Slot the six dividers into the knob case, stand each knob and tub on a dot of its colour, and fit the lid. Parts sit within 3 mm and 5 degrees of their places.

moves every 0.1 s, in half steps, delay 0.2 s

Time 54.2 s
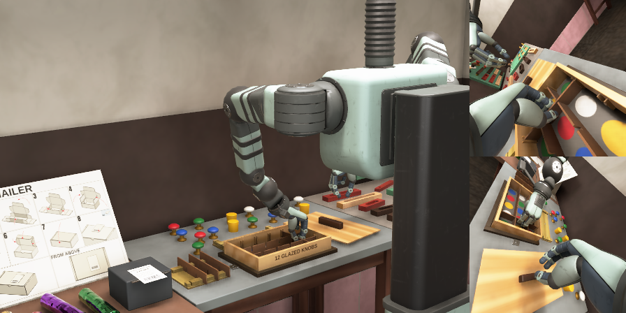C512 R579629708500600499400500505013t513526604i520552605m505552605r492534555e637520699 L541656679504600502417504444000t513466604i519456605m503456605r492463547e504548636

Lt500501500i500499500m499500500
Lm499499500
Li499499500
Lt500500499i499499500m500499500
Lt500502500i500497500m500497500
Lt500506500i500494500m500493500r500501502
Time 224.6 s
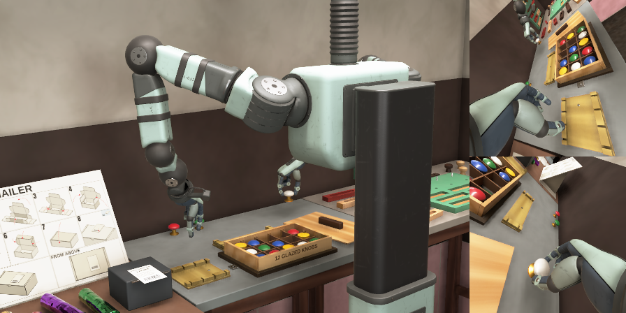C512 R538638737500600501407500464018t513518605i513561605m506537557r492535551e599536723 L472629632500600498472498404023t513486605i513436605m505464562r492466555e451515605

R470498393500436500500
R470498393500438500500
R470498393500442500500
R470498393500444500500e428498471
R471498396498448499500
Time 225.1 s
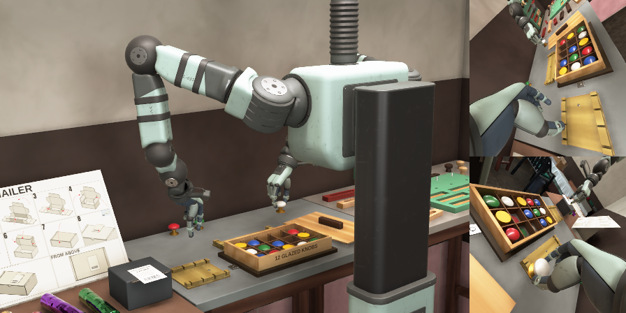C512 R530638711500600501439500421018t513518605i513561605m506537557r492535551e579531718 L471629632500600498472498404023t513486605i513436605m505464562r492466555e451515605

R472502399498454499500
R474506404499462502500
R480514424500472500500
R488518450500482500500
R496514476
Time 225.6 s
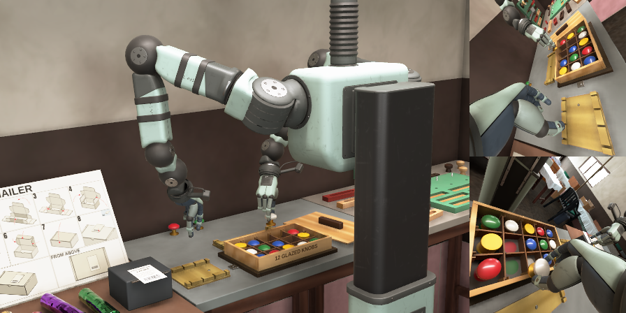C512 R521639683500600500479500402018t513518605i513561605m506537557r492535551e561532708 L471629631500600498472498404023t513486605i513436605m505464562r492466555e452515605

hold
hold
hold
hold
hold
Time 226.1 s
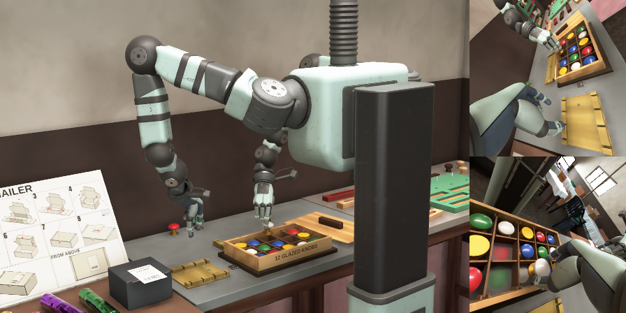C512 R520642679500600500484500401018t513518605i513561605m506537557r492535551e559534707 L472629632500600498472498404023t513486605i513436605m505464562r492466555e452515605

hold
hold
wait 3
R504498502
R505500503
hold
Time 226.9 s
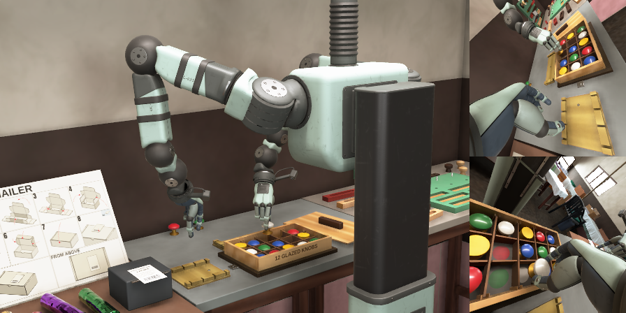C512 R520641679500600500484500401018t513518605i513561605m506537557r492535551e559534707 L471629631500600498472498404023t513486605i513436605m505464562r492466555e452515605

hold
R503498499
R503500499
R501514498503498499500
R501530498506498501500
R502536496506500501500
R504532497507500499500
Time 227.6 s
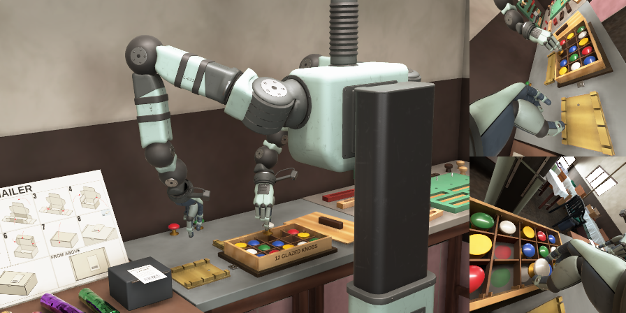C512 R520644679500600501485501401018t513518605i513561605m506537557r492535551e557536706 L471629631500600498472498404023t513486605i513436605m505464562r492466555e452515605

R504524500
R503516499
R503508499502500501500
hold
hold
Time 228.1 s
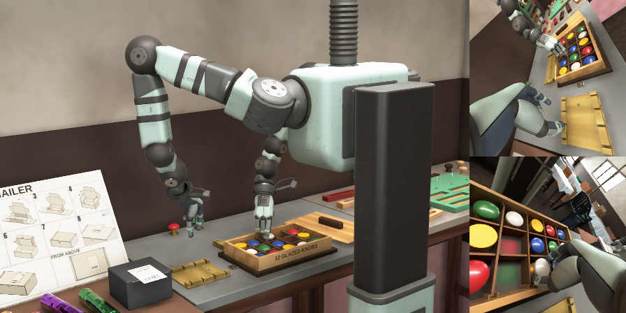C512 R520651679500600505485505401018t513519605i513561605m506537557r492535551e555540705 L471629631500600498472498404023t513486605i513436605m505464562r492466555e452515605

Rt500504499i501495499 Lt500502500i500498500
Rt500501500i500498500 Lt500504500i500496500
Rt500499500i499500500
Ri500501500
Rt500498500
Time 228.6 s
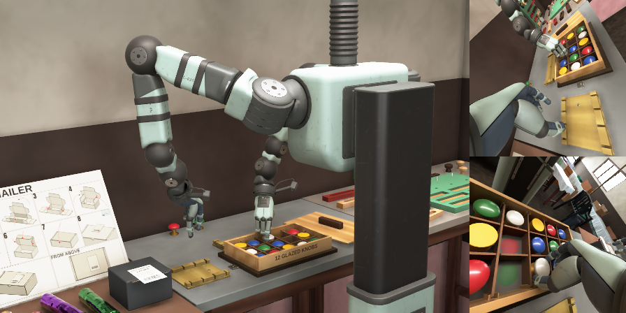C512 R520651679500600506485506401018t513519605i512563606m506537557r492535551e555540705 L471629631500600498472498404028t512489605i513432605m505464562r492466555e452515605

Rt500497500i501501500
Rt500495500i501502500
Rt499494500
hold
Rt499493501
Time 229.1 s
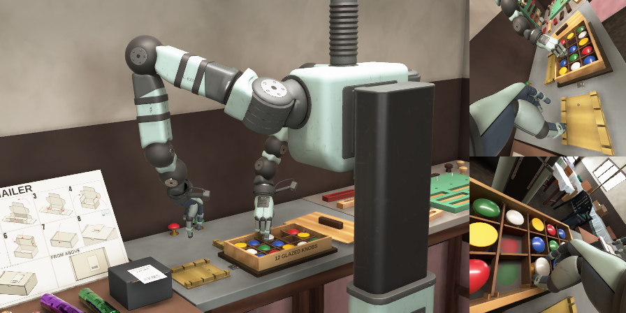C512 R520651679500600506485506401018t514519604i513564605m506537557r492535551e555540705 L471629631500600498472498404029t512489605i513432605m505464562r492466555e452515605

R504494502t498492501i500503500 L503500504
R504474502t498491501 L503502526500498500500
R505448503500502500500 L500504553500496500500
R514422507499518502500t499494500i500501500 L498508581499494502500
R531412514497534501500t500501500i500498500m500500502r500500502e564424534 L498512598500492500500
R555426528497548501500t501503500m500500504r500499503 L500512608502488501500
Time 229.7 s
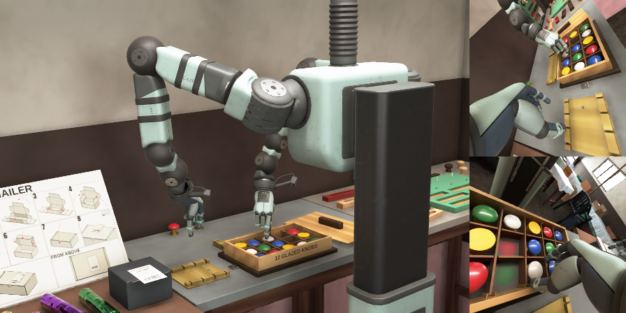C512 R521641680500600506479506402028t512511605i513566605m506537557r492535551e559530706 L470631642500600498475498403029t512490605i513432605m505464562r492466555e454515612

R577446538499558502500t501504500m500500504r500499504 L499510610502486501500
R592470545498566504500i500499500m500500503 L497510609500486500500
R595490547496568503500m500500502 L496512607500486500500
R595498547496570503500 L496512607502484501500
R592500548499570502500 L496512607502484501500
